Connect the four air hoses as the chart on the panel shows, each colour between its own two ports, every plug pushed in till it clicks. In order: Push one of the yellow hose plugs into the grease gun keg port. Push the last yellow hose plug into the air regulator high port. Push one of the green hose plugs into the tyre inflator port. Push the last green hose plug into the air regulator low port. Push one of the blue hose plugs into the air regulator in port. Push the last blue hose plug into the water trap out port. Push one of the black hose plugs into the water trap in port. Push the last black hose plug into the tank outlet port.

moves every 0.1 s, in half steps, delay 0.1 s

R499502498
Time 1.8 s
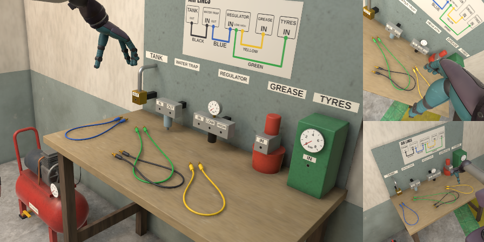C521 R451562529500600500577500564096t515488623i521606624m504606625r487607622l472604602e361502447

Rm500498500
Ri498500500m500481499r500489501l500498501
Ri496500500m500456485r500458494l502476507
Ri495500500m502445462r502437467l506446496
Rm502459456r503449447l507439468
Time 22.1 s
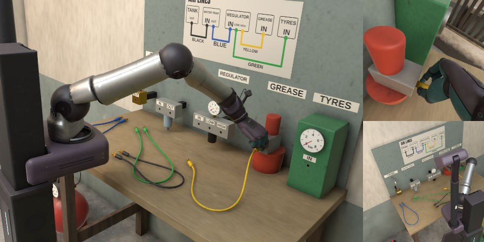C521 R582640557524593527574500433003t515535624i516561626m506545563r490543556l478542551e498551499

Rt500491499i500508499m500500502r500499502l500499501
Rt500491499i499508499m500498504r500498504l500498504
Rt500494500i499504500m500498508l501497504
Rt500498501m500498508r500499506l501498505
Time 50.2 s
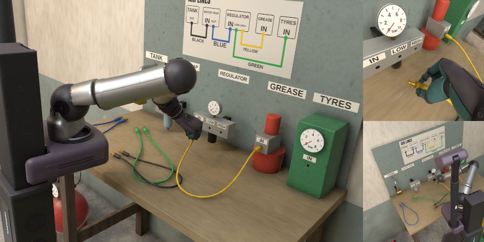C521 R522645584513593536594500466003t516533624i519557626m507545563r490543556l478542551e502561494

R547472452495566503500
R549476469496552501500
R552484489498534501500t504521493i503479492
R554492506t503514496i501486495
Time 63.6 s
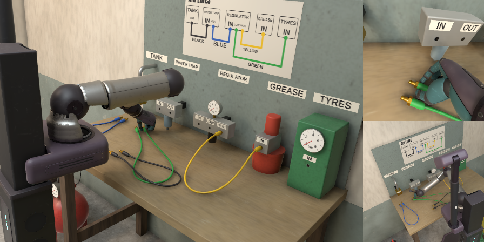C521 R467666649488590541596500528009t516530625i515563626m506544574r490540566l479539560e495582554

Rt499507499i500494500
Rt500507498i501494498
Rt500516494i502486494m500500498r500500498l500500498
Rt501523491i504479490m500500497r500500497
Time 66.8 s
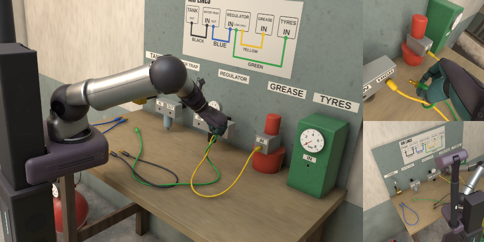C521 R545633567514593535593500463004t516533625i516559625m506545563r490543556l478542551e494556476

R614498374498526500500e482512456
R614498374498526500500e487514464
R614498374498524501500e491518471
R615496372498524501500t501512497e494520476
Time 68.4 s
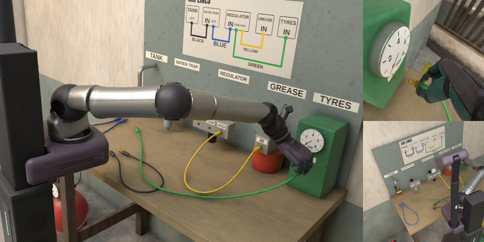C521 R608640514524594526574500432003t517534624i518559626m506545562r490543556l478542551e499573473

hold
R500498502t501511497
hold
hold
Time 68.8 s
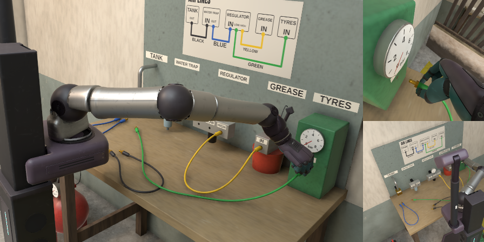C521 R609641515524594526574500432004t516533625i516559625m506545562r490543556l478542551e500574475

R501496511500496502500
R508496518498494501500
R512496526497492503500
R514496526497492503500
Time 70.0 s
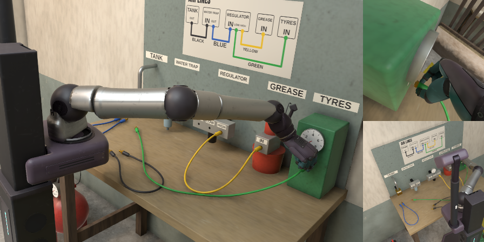C521 R614641522520595525577501436004t517533625i516559625m506545562r490543556l478542551e503577483

Rt501514496i502487496
Rt502516495i503485495
Rt502518494i503482493
Rt503520493i504480492
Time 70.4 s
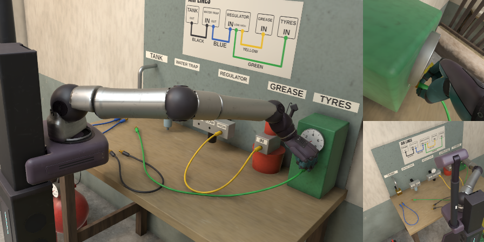C521 R615641522520595525577500436004t515534625i516559626m506545562r490543556l478542551e504577484

R499498506t503525490i504475488
R499498510t504530487i505470485
R502498517
R505498520t504530487i504469484
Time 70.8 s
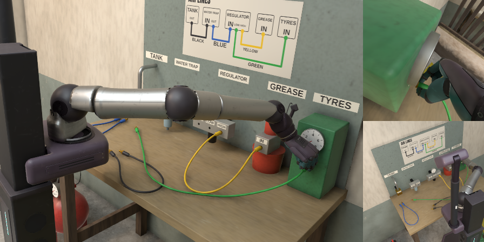C521 R615641522521595525577500436003t515534624i517559626m506545562r490543556l478542551e504577484

R507498522
R505498522
R505498522
R504500524
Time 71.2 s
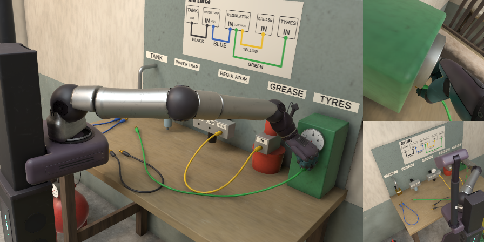C521 R616641524521595525577500436003t515534624i516559625m506545562r490543556l478542551e505578487

R506500526
R506500526t507530487i506470485
R507500529
Rt504531486
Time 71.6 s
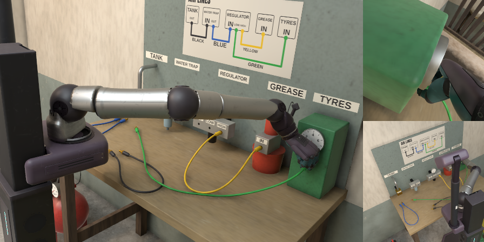C521 R616640525521595524576500435003t514534624i516559625m506545562r490543556l478542551e505578488

R504500524
hold
hold
hold
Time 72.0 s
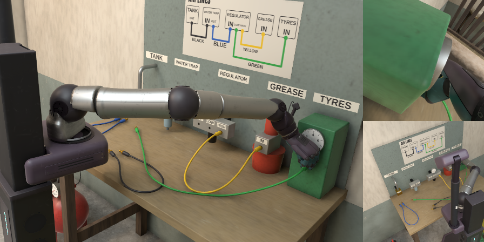C521 R617640525521595524576500435002t513535624i516559625m506545562r490543556l478542551e505579490

R500500516
R498500510
R497500503
R496498501
R496498499
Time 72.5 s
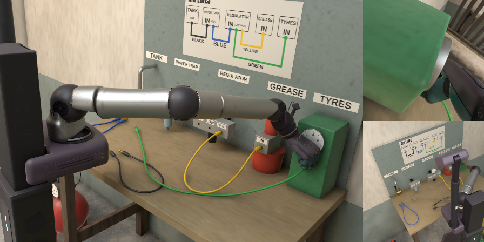C521 R617640525521595525576500435002t513535624i516559626m506545562r490543556l478542551e505578489

R496498499
hold
R496498501
hold
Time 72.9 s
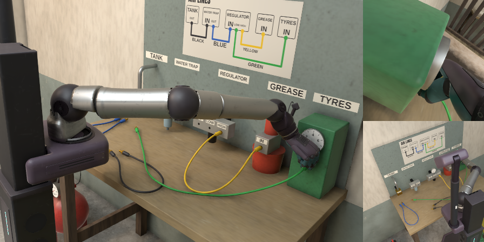C521 R617640525521595525577500436002t514535624i516559625m506545562r490543556l478542551e505578488

hold
Rt502524491i504477490
Rt500508498i501492498
Rt500499500i499501500
Rt499497500i498503500
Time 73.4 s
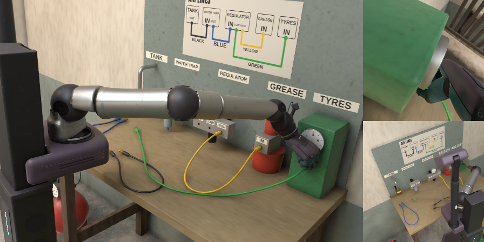C521 R616640525521595525577500436003t516534624i518559626m506545562r490543556l478542551e505578487

Rt499495499i499504499
Rt500491499i499509499m500499505r500498504l500498504
Rt500493500m500499504l500499503
Ri500504500m500499507r500498507l501498506
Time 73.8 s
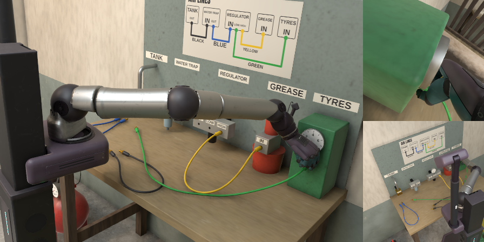C521 R616641525521594525577500436011t514529624i515565625m506545563r490543556l478541551e505578487

Rt500500501m500500504r500499504l501500503
Rm500501504r500500504l500500503
Rm500500502r500500502l500500502
Rm500500502r500500502
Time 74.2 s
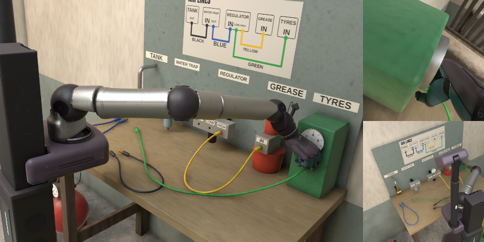C521 R616641525521594525577500436017t515525625i515569625m506544570r490541563l478540557e505578487

Rm500500502r500500502
Rm500500502l500500501
Rm500500502r500499501
hold
Rm500500501l501499501
R496498501e500508498
R495498503
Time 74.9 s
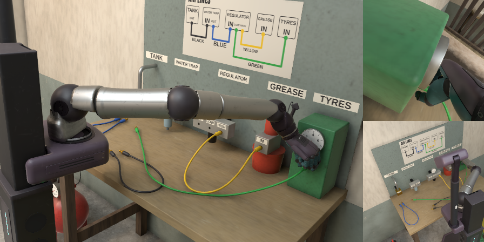C521 R616640525521595525577500436016t515526625i515569625m506544574r490540566l479539559e505578487

hold
hold
hold
R490474491
R479454484
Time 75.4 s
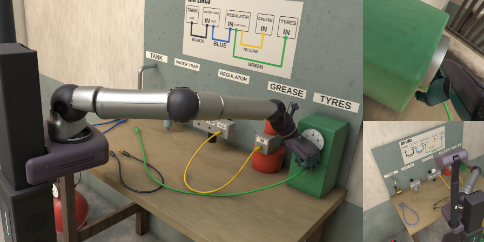C521 R616641525521595525577500436016t515526625i515569625m507544574r490540566l479539560e505579487

R462440488500498500500
R441444504500496500500
R417460535500492500500
R397478565500488498500
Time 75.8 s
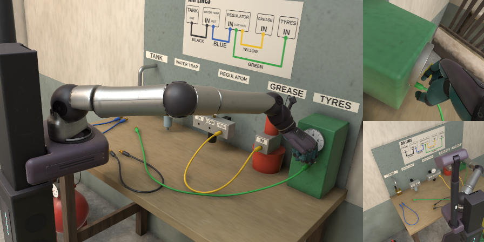C521 R612633524520594526578500437016t515526625i515569625m507544574r490540566l479539560e502573481

R379494587500484498500e472454464
R368502598502482500500e476460473
R362504603502480500500e480464482
R362502605502478500500e484466492
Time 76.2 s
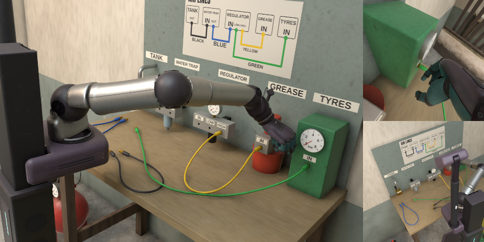C521 R594631535520594527582499443016t515526625i515569625m507544574r490540566l479539560e497564475

R361502607502476499500e488470499
R361504607502474500500e492474506
R361504607502474500500e497478512
R361504607504472501500e501482519
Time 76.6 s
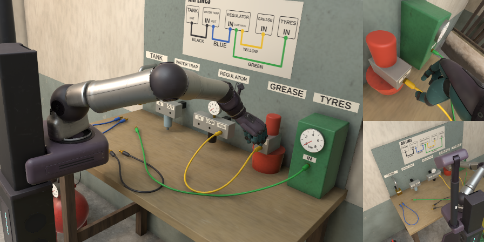C521 R570632554516594531589499455016t515526625i515569625m507544574r490540566l479539560e495558475

R361504607504472499500e506486526
R362504605502472499500e510488534
R362504605502472499500e514492543
R362504605502472500500e518496552
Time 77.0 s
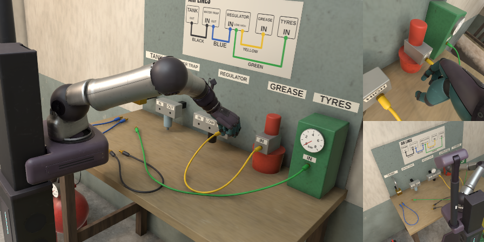C521 R551633569512593534594500467016t515526625i515569625m507544574r490540566l479539560e496556478

R362504605504472501500e520498561
R362504605504470501500e520500569
R362504605504470501500e522504578
R362504605502470500500e521508588
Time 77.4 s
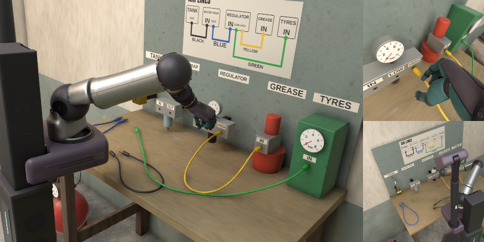C521 R526634588506593537599500484016t515526625i515569625m507544574r490540566l479539560e499556490

R362504605502472500500e520510598
R364504606502472499500e516510609
R364504606504472499500e512514615
R364506606504474501500e506516621
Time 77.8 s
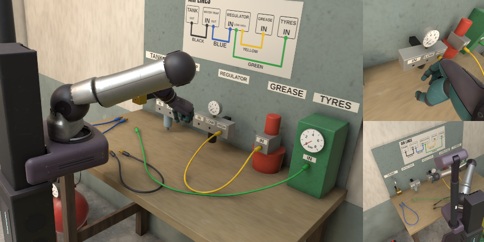C521 R505634605501592539600500499016t515526625i515569625m507544574r490540566l479539560e502557507

R362506605504474501500e499520628
R362506603502474500500e492522630
R367514600502476500500e485528630
R375526594502478500500e478530628
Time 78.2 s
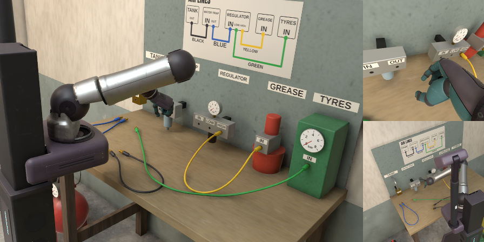C521 R483636622495592540599500514016t515526625i515569625m507544574r490540566l479539560e501561527

R393542580502480500500e477540614
R410556568504482501500
R429570552504486501500
R442578543502488500500
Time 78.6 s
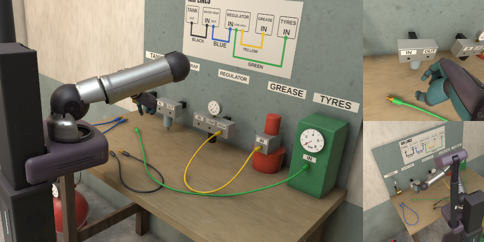C521 R467641634491591540597500523016t515526625i515569625m507544574r490540566l479539560e498565541

R455572532502490500500
R467558523e490548541
R481536512e494532523
hold
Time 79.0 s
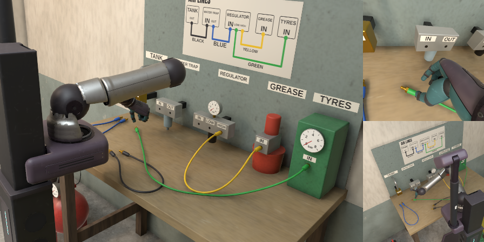C521 R459653641488591540596500529016t515526625i515569625m507544574r490540566l479539560e496573551

hold
hold
hold
hold
hold
